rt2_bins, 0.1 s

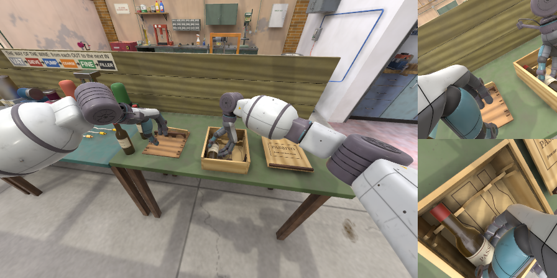R 759 49 55, -35 62 -70, 3 -74 -67, 50, tips 22 22 153, 34 94 155, 9 91 155. L 662 284 189, 9 -13 -99, -99 5 -10, 41, tips 21 -28 153, 34 -89 155, 9 -89 154. Base. Camera 235 12 554, 76 11 -64, 14 -99 0

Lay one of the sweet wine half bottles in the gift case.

0 129 125 133 128 128 128 145 128 128 128 128 129 127 128 128 128 137 141 134 114 127 132 126 128 131 128 128 125 128 128 125 128 128 128 128
